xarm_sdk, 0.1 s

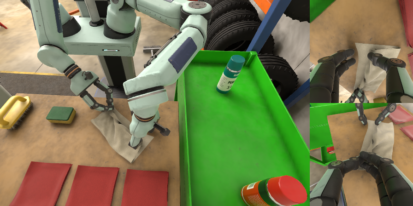R 515 199 830, 30 64 -70, 91 -42 1, 0, tips 0 -3 173, 15 4 177, -15 3 176. L 632 362 826, -10 -11 -99, 90 -44 -5, 35, tips 0 29 176, 15 -29 178, -15 -28 178. Camera 872 433 1345, -60 -6 -80, -8 100 -2
right.set_servo_cartesian([515.1, 198.9, 829.6, 179.5, -45.3, 65.5])
right.set_gripper_position(0)
right.move_thumb(0.0, -3.4, 173.4)
right.move_index(15.2, 3.8, 176.8)
right.move_middle(-15.2, 3.3, 176.2)
left.set_servo_cartesian([631.6, 362.1, 825.6, -177.3, 8.2, 64.4])
left.set_gripper_position(193)
left.move_thumb(0.0, 28.8, 176.4)
left.move_index(15.2, -28.5, 178.0)
left.move_middle(-15.2, -27.8, 177.9)

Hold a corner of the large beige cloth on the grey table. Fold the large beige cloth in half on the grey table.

right.set_servo_cartesian([513.8, 198.2, 824.4, 179.7, -44.9, 65.3])
right.move_thumb(0.0, 17.0, 160.7)
right.move_index(15.2, -15.0, 167.2)
right.move_middle(-15.2, -15.0, 167.3)
left.set_servo_cartesian([628.2, 365.6, 825.5, -173.0, 8.0, 67.5])
left.set_gripper_position(86)
left.move_thumb(0.0, 18.8, 176.4)
left.move_index(15.2, -17.5, 178.0)
left.move_middle(-15.2, -16.8, 177.9)
